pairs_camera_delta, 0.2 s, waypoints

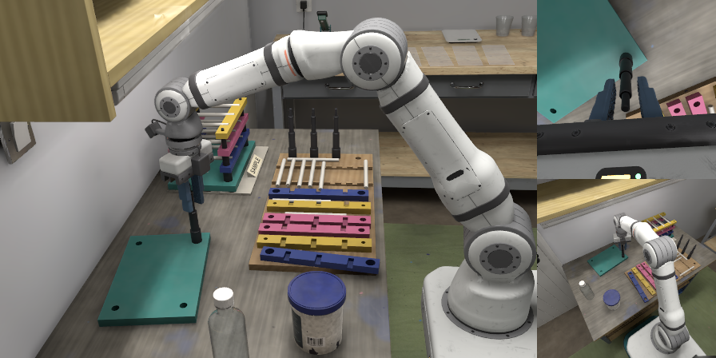R -155 47 1142, 6 87 49, 52 -44 73, 26. Base. Camera 706, -6 -87 -49

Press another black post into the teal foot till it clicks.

position x=+14 y=-13 z=-17 rotation rx=+0.0 ry=+0.1 rz=-0.1 grip=+17 | base forward=+0 left=+0 turn_left=+0.0
